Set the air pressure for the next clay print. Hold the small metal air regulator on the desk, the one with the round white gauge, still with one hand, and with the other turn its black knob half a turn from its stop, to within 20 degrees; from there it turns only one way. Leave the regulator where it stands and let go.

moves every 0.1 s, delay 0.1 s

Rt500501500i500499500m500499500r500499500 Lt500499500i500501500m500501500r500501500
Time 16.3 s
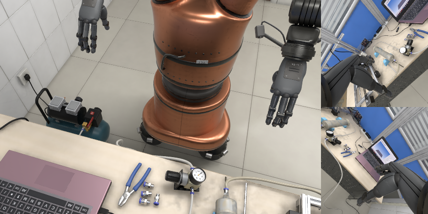C552 R458614399500600500471500404080t513490603i518589604m503590605r489590602e468525488 L565623351500600499528501596081t513510603i518411604m503411605r489410602e593534434

R502501498t500512501i500488501m500488500r500488500 L499501500500500501500t500489501i500512501m500512500r500512500
R504504495499499499500t500511501i500486501 L498503499500499502500i500513501
R507510488498498498500t500514501i500487501m500488500r500489500 L495507496501498504500t500493501i500506500m500511500r500511500
R511515482498497497500t500512500i500490500m500488500r500489500 L492512494502498507500t500495500i500503500
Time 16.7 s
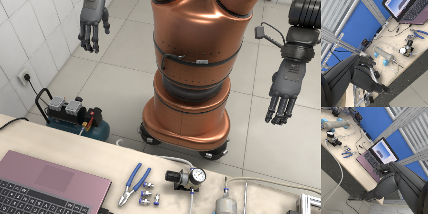C552 R459614398500600499472499404068t513498604i518579605m503581605r489581602e468526487 L565624351499600499528501596069t513502604i518421605m503420605r489419602e593534434

R517522474497496495500t500506500i500498500m500498500r500493500 L489518491502497510500t500494500i500503500m500501500
R522527466495495494500t501517498i500491499m500495499r500494500 L486522489502495513500t500485500i500509500m500502500
R524531462495494493500t500505500i500498500m500498500 L483525488503495514500t500495500i500503500m500502500
R525532461495494493500t501517498i500490499m500492499 L483526487503495515500t500503500i500498500m500501500
